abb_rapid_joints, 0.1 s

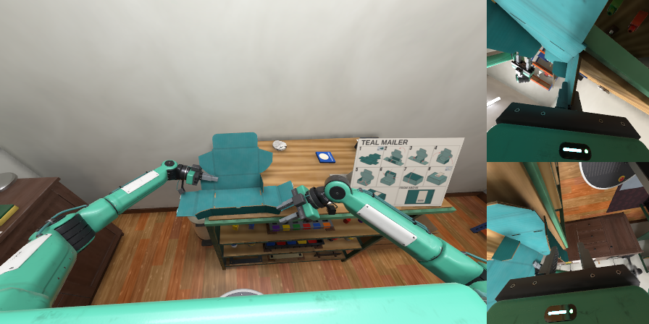R joints 16 53 -32 126 84 -69 135, 414 -160 105, 1 69 -72, -100 -1 -2, 40. L joints 48 36 -64 70 140 -64 107, 625 102 68, -10 -97 -23, 92 0 -40, 2. Torso joints 718. Base. Camera 136 -4 662, 71 -3 -71, -5 -100 0
T_ROB_R: MoveAbsJ [15.9,53.1,-31.9,126.3,83.6,-68.8,134.6], vmax, fine, tool0;
T_ROB_R: g_MoveTo 40.0;
T_ROB_L: MoveAbsJ [47.6,35.8,-64.3,70.3,140.4,-63.6,106.6], vmax, fine, tool0;
T_ROB_L: g_MoveTo 2.5;
Set_torso [718.2];
Set_base [0.0,0.0,0.0];

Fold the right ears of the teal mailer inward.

T_ROB_R: MoveAbsJ [11.6,52.3,-33.9,123.7,80.6,-65.2,130.4], vmax, fine, tool0;
T_ROB_L: MoveAbsJ [47.4,35.5,-64.2,69.9,140.4,-63.8,106.1], vmax, fine, tool0;
T_ROB_L: g_MoveTo 0.0;
